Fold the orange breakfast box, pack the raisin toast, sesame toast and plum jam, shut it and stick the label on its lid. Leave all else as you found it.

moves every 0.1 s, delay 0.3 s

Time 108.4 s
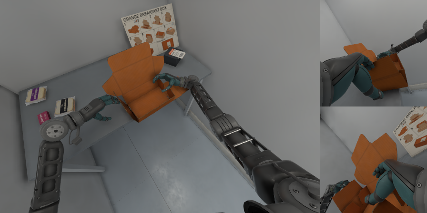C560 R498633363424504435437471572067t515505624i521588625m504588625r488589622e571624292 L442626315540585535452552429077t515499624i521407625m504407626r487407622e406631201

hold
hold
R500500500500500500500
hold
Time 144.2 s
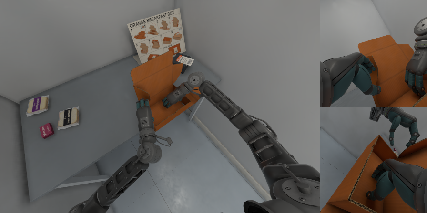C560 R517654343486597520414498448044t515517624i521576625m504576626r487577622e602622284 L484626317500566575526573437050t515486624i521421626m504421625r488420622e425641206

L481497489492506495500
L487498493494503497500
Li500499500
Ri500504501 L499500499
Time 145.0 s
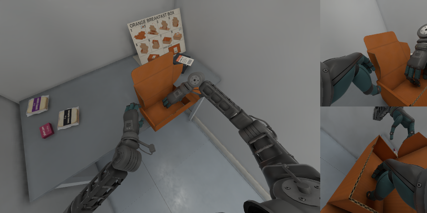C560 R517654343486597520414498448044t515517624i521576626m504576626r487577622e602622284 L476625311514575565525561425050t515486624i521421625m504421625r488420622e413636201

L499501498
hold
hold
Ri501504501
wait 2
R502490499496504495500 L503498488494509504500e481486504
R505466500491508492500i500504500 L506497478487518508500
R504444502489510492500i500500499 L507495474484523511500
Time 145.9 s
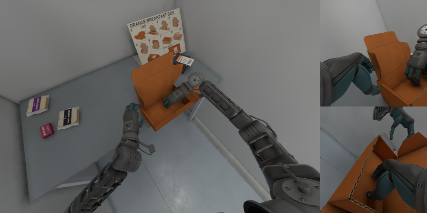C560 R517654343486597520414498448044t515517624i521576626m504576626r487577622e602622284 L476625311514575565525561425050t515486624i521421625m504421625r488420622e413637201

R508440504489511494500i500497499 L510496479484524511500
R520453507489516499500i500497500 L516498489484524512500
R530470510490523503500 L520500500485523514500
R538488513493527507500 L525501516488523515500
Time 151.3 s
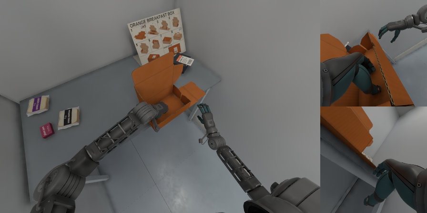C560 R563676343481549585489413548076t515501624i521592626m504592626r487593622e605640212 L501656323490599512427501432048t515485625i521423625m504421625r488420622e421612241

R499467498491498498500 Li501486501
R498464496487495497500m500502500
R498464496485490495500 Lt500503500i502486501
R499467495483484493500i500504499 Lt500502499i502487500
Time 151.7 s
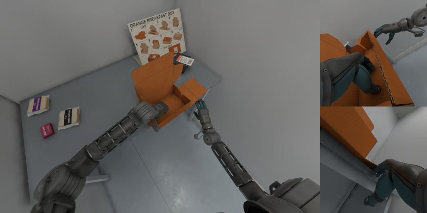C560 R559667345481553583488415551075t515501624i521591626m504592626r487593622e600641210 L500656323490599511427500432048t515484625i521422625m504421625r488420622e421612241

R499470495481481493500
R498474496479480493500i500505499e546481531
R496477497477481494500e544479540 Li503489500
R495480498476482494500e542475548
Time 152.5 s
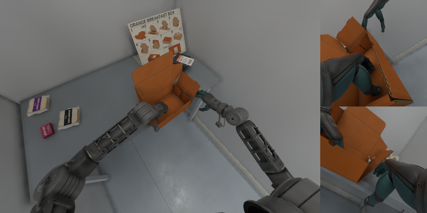C560 R555647341467589530449456573077t515501624i520594625m504593626r487593622e625628229 L500656323490599512427501431052t515487624i521420625m504421625r488420622e420613240

R497489507478482499500i501500500
R497490509483480501500
R497491511490477505500 Li503489501
R497491514498475509500 Lt500498500
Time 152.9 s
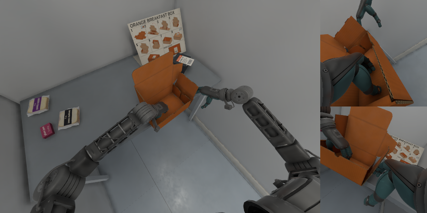C560 R554642341468594492430482569077t515501624i521594625m504593626r487593622e632615253 L500656323490599512427501431051t515487625i521420625m504421625r488420622e420612241

R497492515503475512500i501501500
R496493515505475514500 Li503489500
R496493516506474514500i501501500
R495491517507474514500
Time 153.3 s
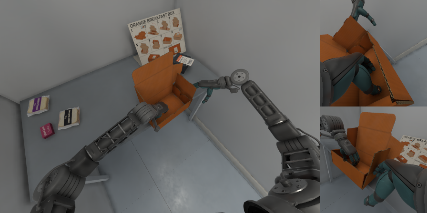C560 R553638346465590475413478543077t515501624i521593625m504593626r487593622e625614268 L500655323490599512427501431050t515486625i521421626m504421625r488420622e420612240

R494488517508474512500 Li503490500
R491484516510475511500i500501500
R488480516512475510500 Lt499499499
R487478516513475509500
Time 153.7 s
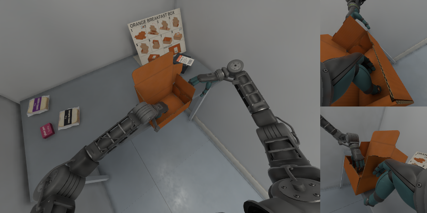C560 R550634353458585469410458508077t515501624i521593625m504593626r487593622e611615283 L500656323490599512427501431050t515486625i521420625m504421625r488420622e421612241

R489480514511479507500
R494488508506488504500e481480519 Lt500501500i503491501
R499497502502496501500
Li502491501
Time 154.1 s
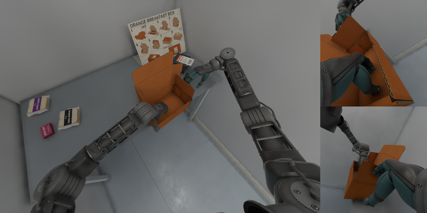C560 R545626360457585469419448471076t515501624i521592626m504593626r487593622e595607298 L500656323490599512427501431049t515485624i521420625m504421625r488420622e421613240

hold
R501501498
hold
R499501498500499500500
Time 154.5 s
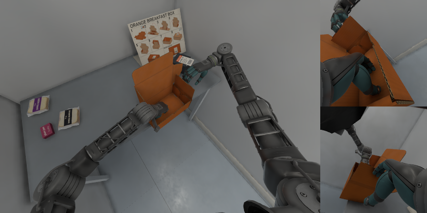C560 R545625361457585469421448467077t515501624i521593625m504593626r487593622e594605300 L500656323491599512427502431050t515486624i521420625m504421625r488420622e420613240

R492502497501497500500e498497503
R486503496503494500500e496495504
R484503496503494500500i499501499
R483503495504494499500
R483505494505495497500
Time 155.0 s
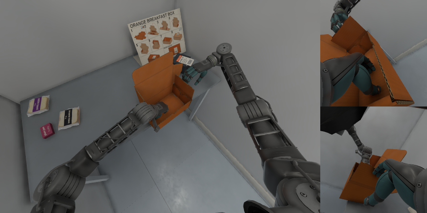C560 R542625360458585468422448464077t515501624i521593625m504593626r487593622e593604301 L500656323491599512427502431050t515486624i521421625m504421625r488420622e420613240

R483507493506495495500 Li502490501
R483510491506496494500i500502500
R483513490506498493500
R485516490506499494500 Li502490500
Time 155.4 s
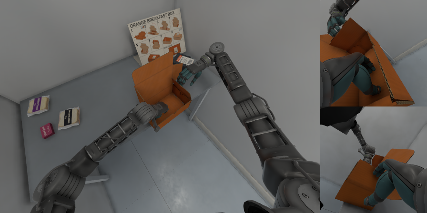C560 R536626359463588471424453455076t515501624i521592625m504593626r487593622e590604302 L500656323491599512427502431050t515486624i521421625m504421625r488420622e420613240

R487518492503500497500i500500501
R490521494499500502500m499501500
R493520496496501504500
R497512497497500503500i500499500
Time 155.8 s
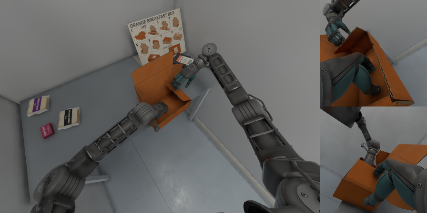C560 R530632356471593477422463449077t515501624i521594625m505592625r487593622e590607300 L500656323491599512427502431050t515486624i521421625m504421625r488420622e420613240

R499504498499500501500m499501500 Lt501500501
R501501499 Li502491501
Lt501501501
Rt500504500i500497500m500497500r500496500
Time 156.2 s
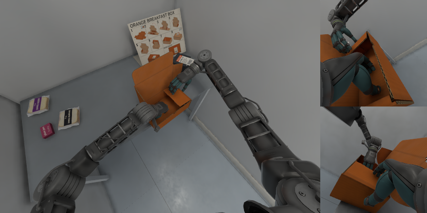C560 R527637355467591474424458451077t515501624i521593626m504593625r487593622e588609299 L500656323490599512427501431050t515485624i521420625m504421625r488420622e421613240

R500503498t500513500i500489500m500488500r500488500 Li502491501
R498506497i500489500r500488500
R498508496501500498500t500512500i500489500m500488500r500488500
R498507496502500496500t500498500i500489500m500488500r500488500
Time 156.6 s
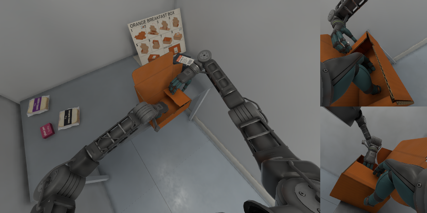C560 R527637355467591474424458451074t515503624i521591626m504593625r487591622e588610299 L500656323490599512427501431049t515485625i521420625m504421625r488420622e421612241

R499507496504500495500i500488500m500488500r500490500 Lt501501500
R499507497505500494500t500505500i500499500m500501500r501500500
R501507498505501494500t500509499i500502499m501503499 Lt501501499
R502505499505501494500t501512499i500499499m501500499r500499500 Lt501502499
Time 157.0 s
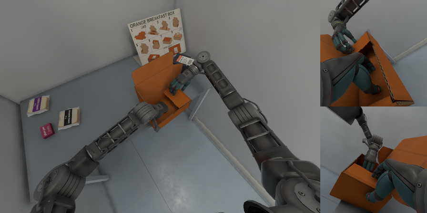C560 R525639354470592476423462450052t515511624i521576626m504579626r487574622e588610299 L500656323490599512427501431049t515485625i521421625m504421625r488420622e421612241

R501506499504500493500i500496499m500497499r500498500
R500506499504499493500 Lt499500500
R501506499505500494500i500496500m500498500r500497499 Li503491500
R501506498505500494500t500505500
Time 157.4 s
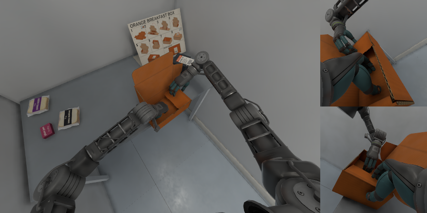C560 R526642354477596483419472448046t515516624i521575625m504579625r488575622e590610298 L500656323490599512427501432051t516486624i521421626m504421625r488420622e420613240

R501506498505500493500t499505500i500496500m500500501r500497499 Lt500499500
R501506499505500493500t500505500m500498500r500498500
R501506499505500494500t500505500i500496500
R502507499504500494500t500505500m500497500
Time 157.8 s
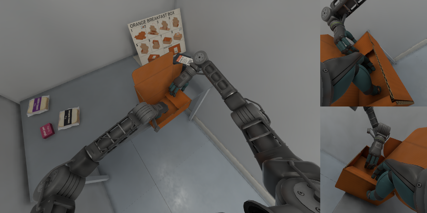C560 R526643355486598489418483446040t515519624i521573625m504576625r488573621e591610298 L500656323490599512427501431050t515486624i521420625m504421625r488420622e420613240

R502507499504500494500i500497500m500498500r500498500 Lt500499501i502492501
R502507499505500493500t500504499i500496499m500497500r500500501
R502505499t500504499i500495499
Rm500498500r500499500e503497501 Li502492501
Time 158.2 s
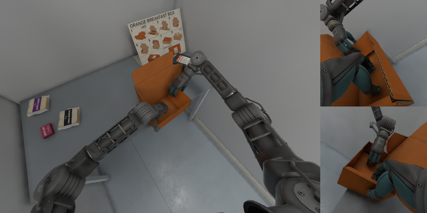C560 R527645356495600496417493445034t515523624i521570625m504574625r488572621e592610298 L500656323490599512427501431050t515486624i521420625m504421625r488420622e421613240

Rt500504500i500496500m500498500
Rt500505500i500496500r500498499
Rt500506499i500494499m500498500
R501502499500500500500t500507499i500493499m500497500 Lt500500499
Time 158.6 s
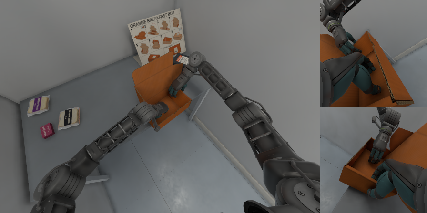C560 R527646356500600500416500445029t515525623i521567624m504571625r488571622e593609298 L500656323490599512427501431050t515485625i521420625m504421625r488420622e421612241

R502504500502496502500t500509498i500492498m500497499
R502505501504492505500t500509498i499492498m500497499
R503505501503492507500t500510498i499491498m500497500r500499500
R502503501499496507500t499510498m500497500
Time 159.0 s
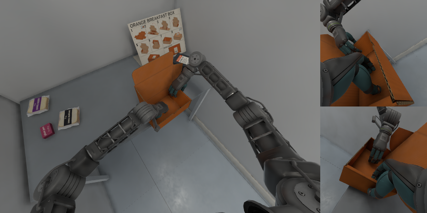C560 R527646356500600500417500445024t516527624i521565625m504568625r488570621e593608298 L500656323490599512427501431050t515486624i521420625m504421625r488420622e421612241

R503502501495499508500t499511498i500491498
R503501502492500510500t499512497i500487496m500496499r500499500 Li503492501
R504501502490500512500t499513496i500486495
R504501502489500514500t499514496i499484495m500495499r500499500 Lt500500501
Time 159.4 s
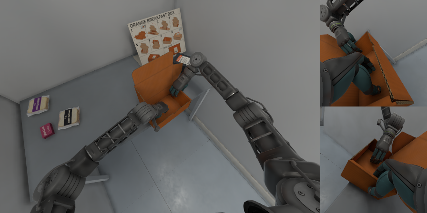C560 R528647357491600502422494438019t516530623i521564625m504565624r488569621e593609298 L500656323491599512427501431050t515486624i521421625m504421625r488420622e420613240

R504500502489500514500t499514495i499484494m500495498r500498500
R504500502489500514500t499515496i499483494m500494498
R504499502490500513500t500516495i499482493m500493497r500498500
R504499502491500512500 Lt500501500
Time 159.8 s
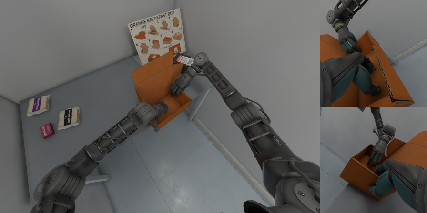C560 R528647357474596488424473440016t516533623i521564625m504565625r488568621e589610299 L500656323491599512427502431050t515485624i521421625m504421625r488420622e420612241

R503499502494500508500t500518494i498480492m501492496r500498500
hold
Rt500519493i499479492m501491496r500496499
Lt500502500i502493501
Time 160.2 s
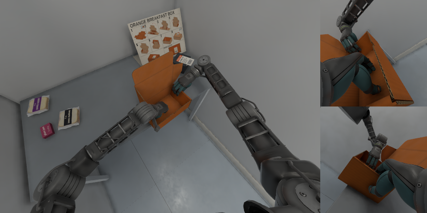C560 R529646358459588476431453445015t516534623i522564625m504565625r488567621e584609301 L500655323490599512427501431049t515485625i521420626m504421625r488420622e421612241

Rt500520492i499479491m500491496r500496499
Rt500521492
R502499500498500502500t500522491i497479491m500491496r500496499
R502498501496500505500 Lt500501499
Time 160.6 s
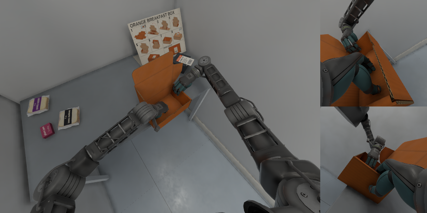C560 R529646358458587476431452446013t516535622i523562625m505563624r488565621e584609301 L500655323490599512427501431049t515485625i521420626m504421625r488420622e421612241

R502498501495500507500t501524490i498478490m500491496r501496499
R502497501496500506500
R502497500497500504500t501525489i498478490m500491496r501495499 Li503493500
Rt500527488 Lt500499501
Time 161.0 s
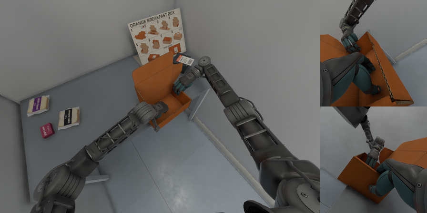C560 R529646358455585473433448447011t516535622i521561625m504562624r487565621e581608302 L500655323491599512427502431050t515486624i521421626m504421625r488420622e420612241

Rt499529487
Rt498531486i489483492r500496499
Rt498532485i489480490m501493496 Li502495501
Rt499532485i493477489m501492496r500495498 L500513496i502496501
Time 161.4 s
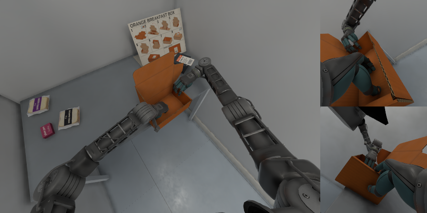C560 R529646359453583471434445449010t519533623i531557624m504560623r488562621e581607302 L501656323491599512427502432051t515486624i521419625m504421625r488420622e421613241

R500498499504499496500t502531485m501491495r500494498
R498499497512499486500t502532484i496476488
R497501496518500479500 Li502497501
R496502496518500477500t504535483i500475488m500489495r501494498 Lt501500500i502498501
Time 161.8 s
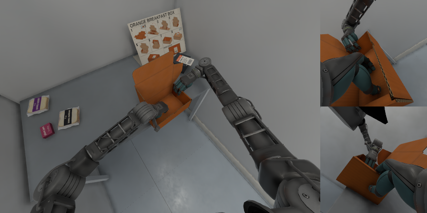C560 R529646358453583471434445449010t515535622i522559624m505560624r488563621e582608302 L500656323490599512427501431051t515486625i521419625m504421625r488420622e421612241

R496504496517500478500e519497496
R497507497516500479500
R498510496516501480500t503537481i498478490m500493498r500498500 Li502498500
R499512497514501482500
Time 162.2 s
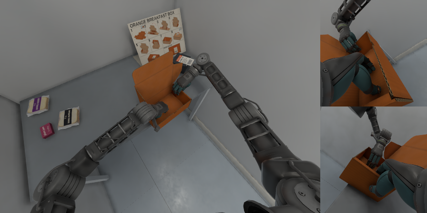C560 R529646358479597492424478439007t515534623i521556623m505558622r488559620e591609299 L500656323490599512427501431051t515486625i521419626m504421625r488420622e420613241

R500513497512500485500 Lt501499499
R501514498508500489500t505540478i498482491m500495499r500498500 Li503499500
R502514499505500493500
R501512498502500496500 Lt501499500i502499501
